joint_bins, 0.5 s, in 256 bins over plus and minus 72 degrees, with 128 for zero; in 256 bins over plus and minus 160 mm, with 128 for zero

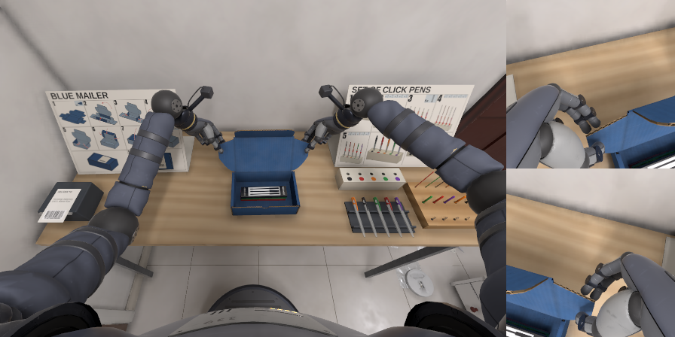R joints 59 43 -64 81 79 -66 47, 587 -180 146, -38 49 -79, 90 -2 -44, 21, tips 15 30 124, 23 66 125, 7 66 125, -9 40 66, -21 39 60. L joints 38 14 -20 83 42 -92 40, 584 106 146, -37 -51 -78, -90 -3 44, 18, tips 15 -31 123, 23 -64 124, 6 -64 124, -10 -40 65, -21 -39 58. Torso joints 770. Base. Head 0 54. Camera 123 -1 671, 58 0 -81, 0 -100 0

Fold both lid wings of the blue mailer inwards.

128 128 128 128 128 128 128 33 128 131 128 128 124 128 128 124 128 128 128 128 128 128 128 128 128 128 128 128 128 128 43 128 133 130 128 130 129 128 129 130 128 128 130 128 128 130 128 128 128 128 128 128
